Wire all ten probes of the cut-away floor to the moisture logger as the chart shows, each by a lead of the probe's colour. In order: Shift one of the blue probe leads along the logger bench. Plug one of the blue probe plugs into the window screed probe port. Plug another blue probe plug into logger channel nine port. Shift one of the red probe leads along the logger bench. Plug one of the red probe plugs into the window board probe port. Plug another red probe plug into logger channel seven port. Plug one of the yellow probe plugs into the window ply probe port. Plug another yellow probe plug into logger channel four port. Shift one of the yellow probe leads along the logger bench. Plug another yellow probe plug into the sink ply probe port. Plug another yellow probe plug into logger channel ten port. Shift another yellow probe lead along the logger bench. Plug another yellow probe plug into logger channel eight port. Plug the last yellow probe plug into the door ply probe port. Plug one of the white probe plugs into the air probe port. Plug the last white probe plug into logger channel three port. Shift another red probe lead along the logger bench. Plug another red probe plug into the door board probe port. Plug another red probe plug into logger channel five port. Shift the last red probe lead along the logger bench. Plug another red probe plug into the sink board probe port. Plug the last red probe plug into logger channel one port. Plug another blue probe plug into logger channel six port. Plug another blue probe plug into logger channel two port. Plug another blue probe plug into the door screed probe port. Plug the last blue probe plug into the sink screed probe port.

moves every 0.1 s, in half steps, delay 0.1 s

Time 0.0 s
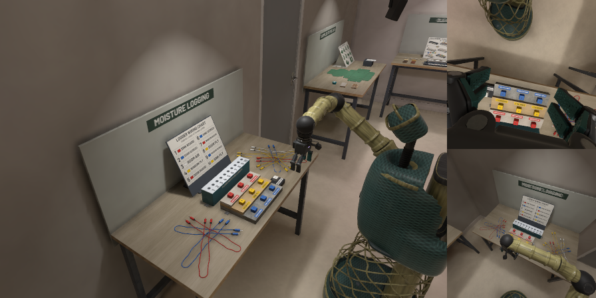C531 R587712553500600501437501423112e656668651

hold
R500496500
R500490500e500490500
R500480500e500478500
R500470498e500468500
R500462498e500462500
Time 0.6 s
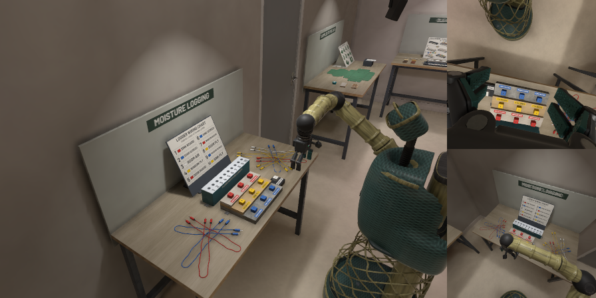C531 R587708553500600500437501423112e656664651

R500454500e500458500
R500446500e502454499
R500452500e500456498
R500456498e500458500
R500458500e500458500
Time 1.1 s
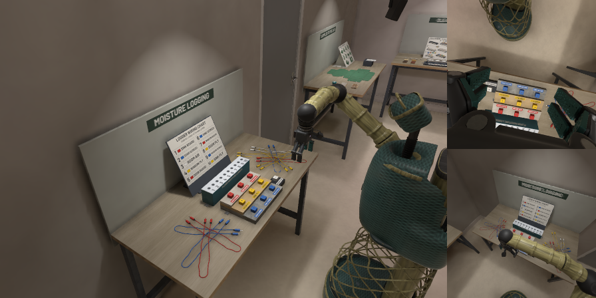C531 R587695553500600500437500423112e656652651

R500458500e500458500
R502462500e500460500
R500460500e500460500
R500460500e500460500
R500458498e500460500
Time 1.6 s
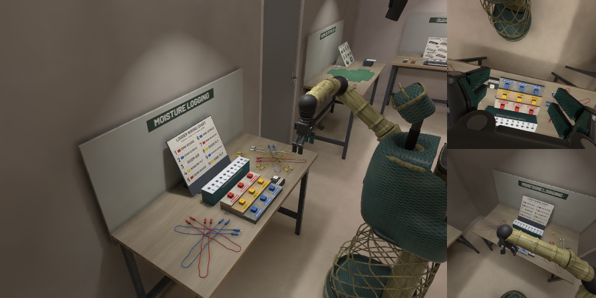C531 R587683553500600500437501423112e657641651

R500460498e500460500
R500460500e500460500
R500462500e500460502
R500458500e500458500
R500458500e500458500
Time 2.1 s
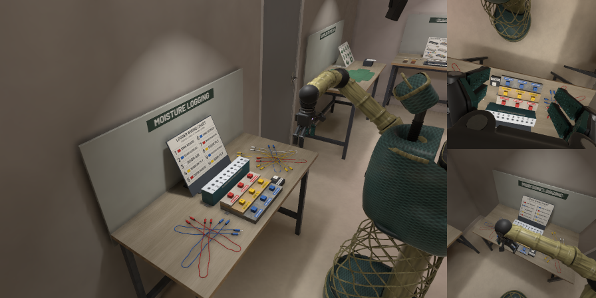C531 R587672553500600500437501423112e656629651

R500458500e500458500
R500458500e500458500
R500458500e500458500
R500458498e500458500
R500460498e500458500
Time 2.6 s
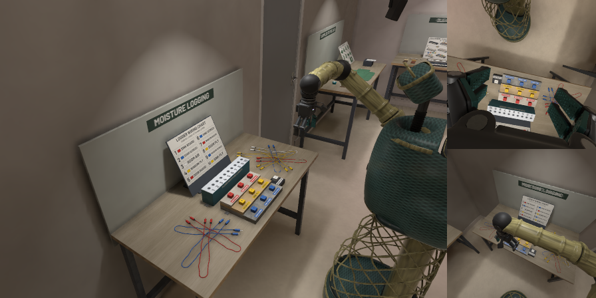C531 R587661553500600500437500423112e656618651

R500466500e500460502
R500474500e499466504
R500484500e500480502
hold
R500498500
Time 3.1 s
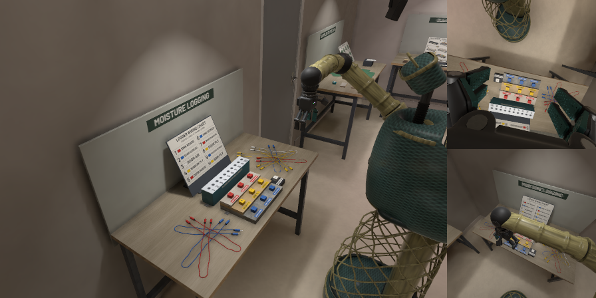C531 R587655553500600501437501423112e656611651

hold
hold
hold
B504500504
B516500516
B530501531
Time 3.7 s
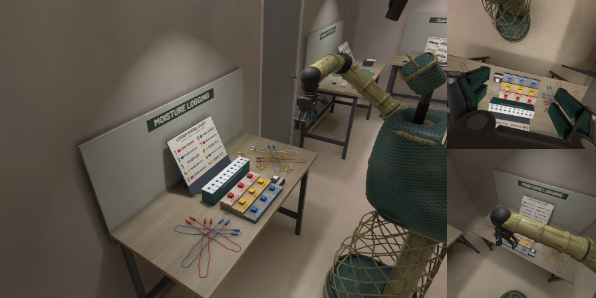C531 R587654553500600501437500422112e652611652

R489504503 B541502543
R490504500 B549502549
B552502551
B549502551
B542502544
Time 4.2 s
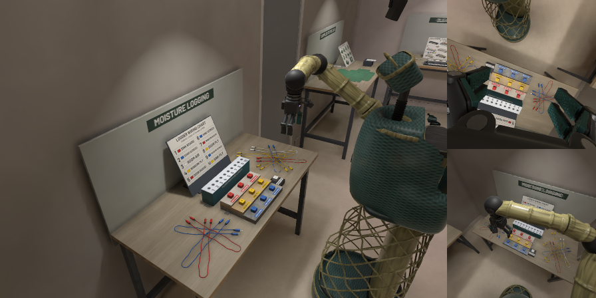C531 R565655543500600500452501412112e610611651

B532501531
B518501516
R508496502
hold
hold
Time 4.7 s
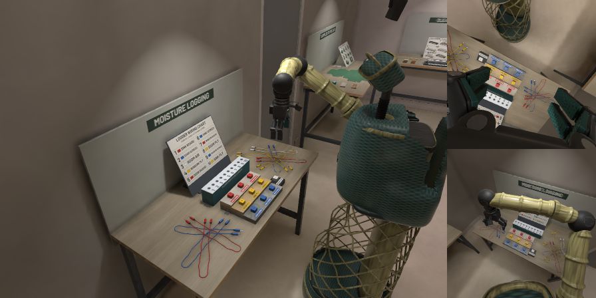C531 R556655537500600501459501409112e597611650

hold
hold
hold
hold
hold
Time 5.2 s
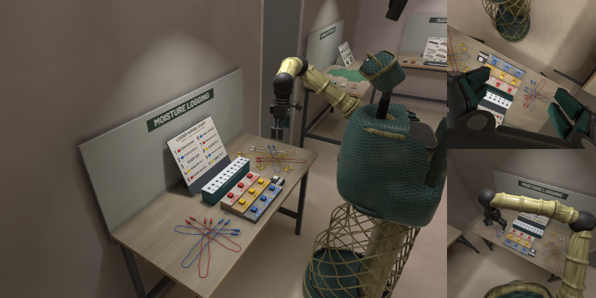C531 R556655537500600501459501409112e597611650

hold
R499500504500502500460 B500500500
R507498522500510500460
R514498545499520498460
R519500573499532498460
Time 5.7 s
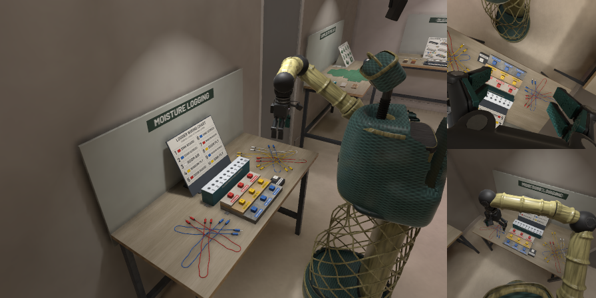C531 R556655540500600501454501411091e599610654

R521498593499540498473
R524498603499544498500
R524498603497544497500
R523498602497544497500
R521498602499544496500
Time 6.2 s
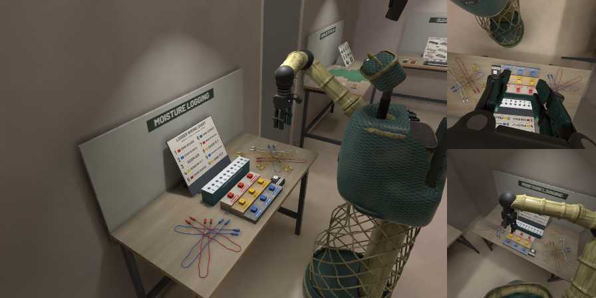C531 R563655566502600497424499435052e615609679

R521498602499544496500
R521500602499544498500
R521508600497542497500
R519518599497542497500
R517536593498544500500
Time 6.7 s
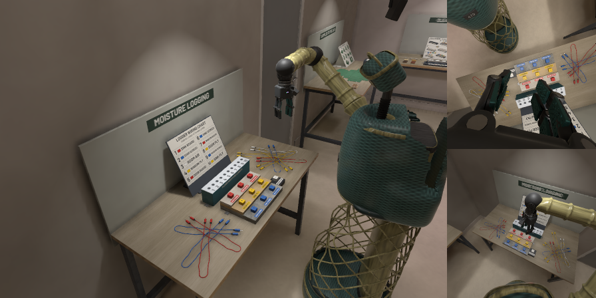C531 R569656594502600493404500472052e636612701

R515552584498542500500
R513566575498542500500
R508576568498542500500
R506582559498540500500
R506588553498540500500
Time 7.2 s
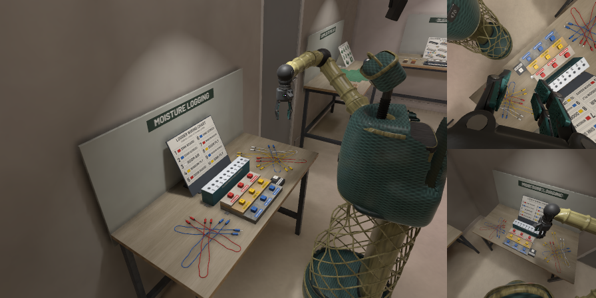C531 R573673616499600490401500513052e652621716

R505592548498542501500
R502592544498542501500
R503592540498542501500e523540530
R501596537498540501500
R502598535498540501500
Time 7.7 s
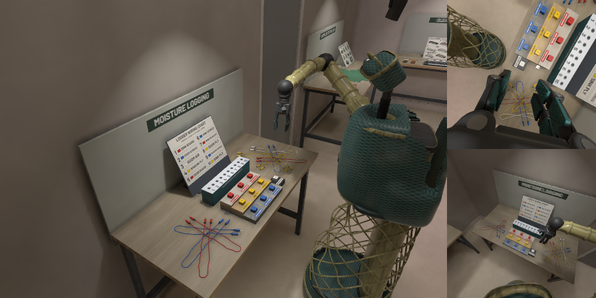C531 R575699629494599489414500551052e660631724

R500598533497542503500
R501598529497542503500
R501598529497540503500
R502600527499540504500e500540516
R502600525500542502500e494542515
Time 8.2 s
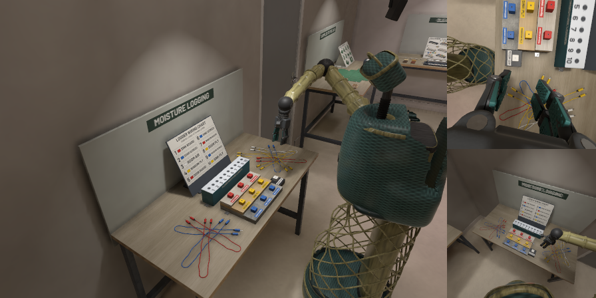C531 R575727638487599490440501580052e662642730

R500600525499542504500e491542512
R500600525499542504500e491542512
R503600523499542504500e486546509
R503600521499540504500e480550505
R502592517501536504500e478546505
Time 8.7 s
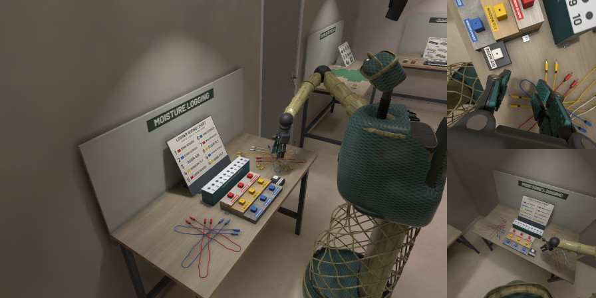C531 R576755645482598495476501597052e659654733

R501582515501534502500e478546505
R502564511500526502500e486538505
R502546509500518502500
R501522504501510502500
hold
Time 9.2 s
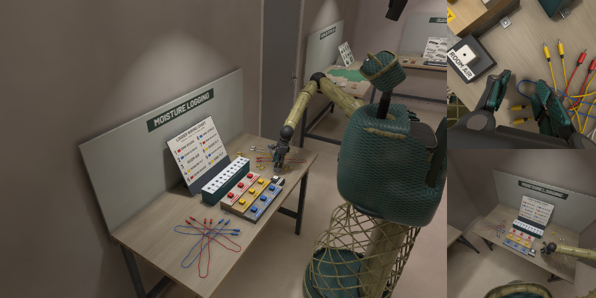C531 R577773648480598499500501600052e655663733

R498498500
hold
R500502500500500500465
R499514498500504500500
R497528497500508500500
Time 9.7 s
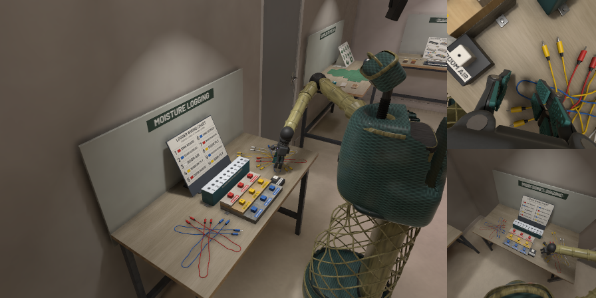C531 R577774648479598500501500600045e654663733

R495538497500510500500
R495540497500512500500
R497536497
R500528498
R500520500
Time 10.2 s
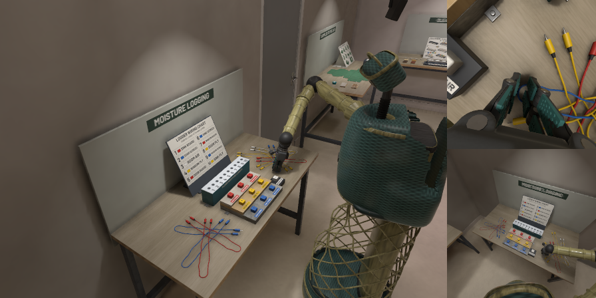C531 R576784648479598502509500600017e649669732

R500512500
R500506500
R500506500500500500492
R500506500500500500492
R500506500500500500492
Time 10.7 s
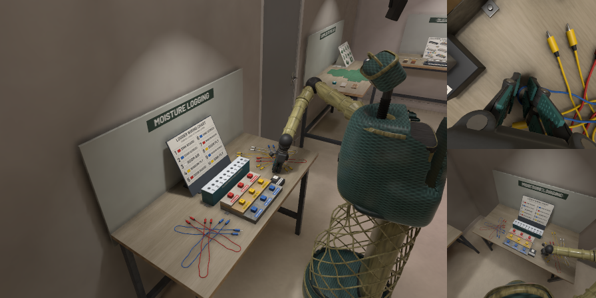C531 R576785648479598502509500600010e648669732

hold
R500504498500500500495
hold
hold
hold
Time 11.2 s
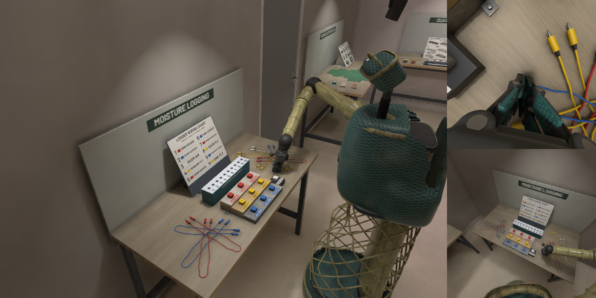C531 R576785648480598502509500600003e648669732

hold
hold
hold
hold
hold
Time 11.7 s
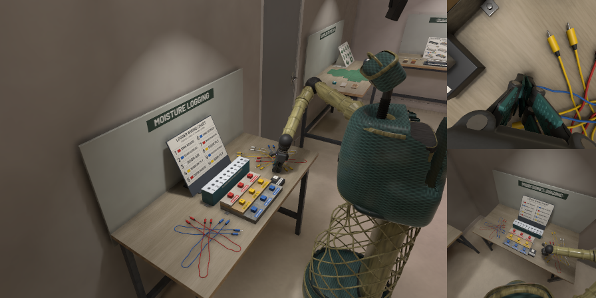C531 R576785648480598502509500600003e648669732

hold
hold
hold
hold
hold
hold
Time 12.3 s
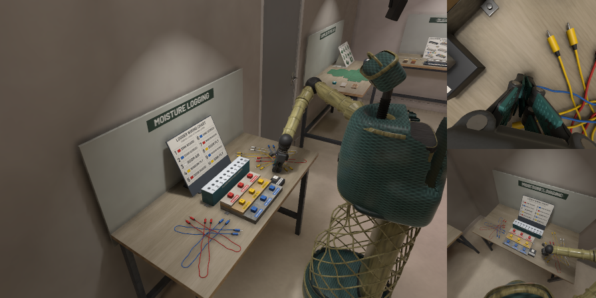C531 R576785648480598502509500600003e648669732

R499482506
R499458514
R501428515e541466510
R501406513
R500398508
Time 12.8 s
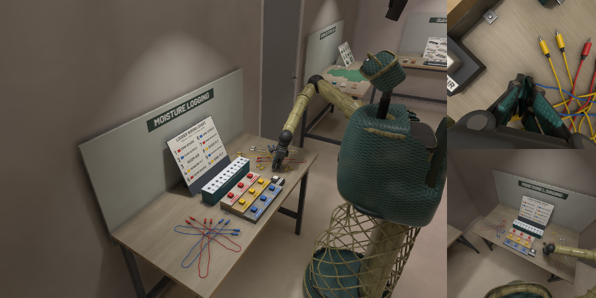C531 R576774650479598502509500600003e656662734

R499396506
R497396503
R499394506e541458502
R500396508
R500398510
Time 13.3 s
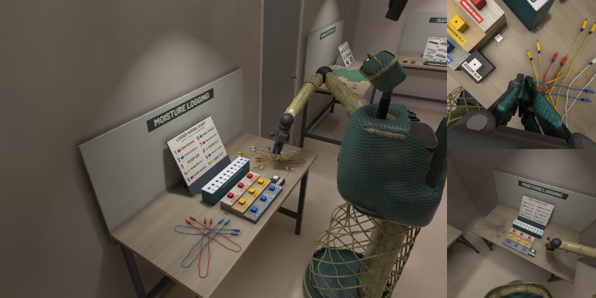C531 R575746653479598502509500600003e668649734

R498398516
R499400522500500500500
R497410528
R497424536e540494504
R497440538
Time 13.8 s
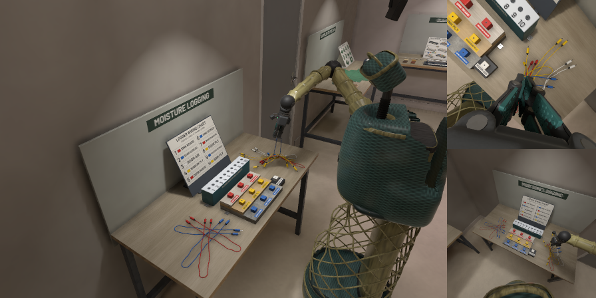C531 R575719659479598502509500600003e680642734

R496452540
R496458540
R496462540
R497464538
R496464540
